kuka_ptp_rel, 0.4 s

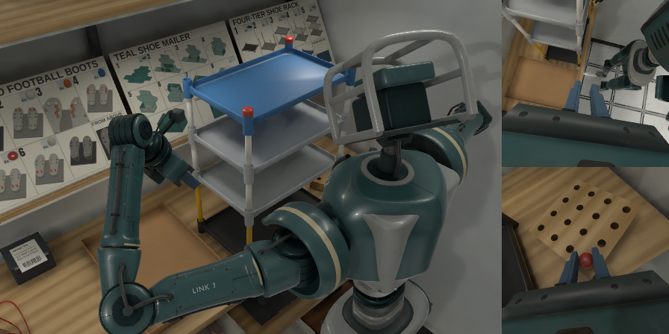R joints 69 83 -122 109 -5 -41 114, 394 -478 73, 64 -26 -73, -37 -93 2, 25. L joints 87 75 -44 112 131 -103 -37, 332 266 514, 4 -55 -83, -100 0 -4, 18. Torso joints 507. Base. Camera -338 674 1127, 60 -52 -60, -66 -75 -1

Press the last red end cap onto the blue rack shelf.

R: PTP_REL {A1 7.64, A2 8.59, A3 9.43, A4 8.05, A5 22.46, A6 -2.58, A7 -25.17}
R: GRIP(0.0)
L: PTP_REL {A1 0.00, A2 -0.26, A3 -0.10, A4 -0.18, A5 -0.17, A6 -0.04, A7 0.04}
